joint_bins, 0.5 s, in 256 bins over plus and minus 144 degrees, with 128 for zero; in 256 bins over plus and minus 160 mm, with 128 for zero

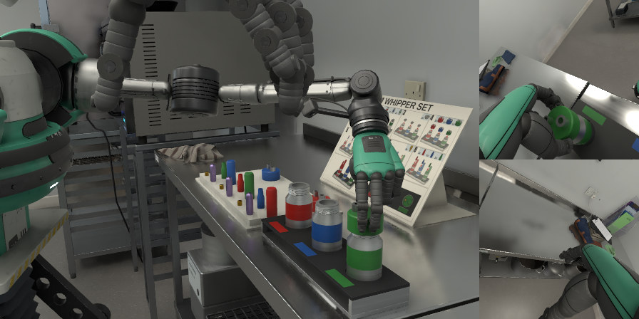R joints 121 95 -73 121 -91 101 -146, 339 -404 397, -1 0 -100, 98 -19 -1, 96, tips 15 -12 123, 21 106 124, 4 106 125, -13 107 122, -28 104 102. L joints 84 7 -74 36 109 -80 -74, 587 5 142, 0 0 -100, 15 99 0, 51, tips 14 -14 124, 24 -79 125, 7 -80 125, -10 -43 56, -22 -42 51. Torso joints 344. Base. Camera 351 -692 426, 5 97 -25, 100 -6 -3

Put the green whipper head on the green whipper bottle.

128 128 128 128 128 128 128 255 128 128 128 128 128 128 128 128 128 128 128 128 128 128 128 128 139 124 148 124 142 154 166 129 137 128 129 120 128 128 120 128 128 129 130 128 128 129 128 128 128 128
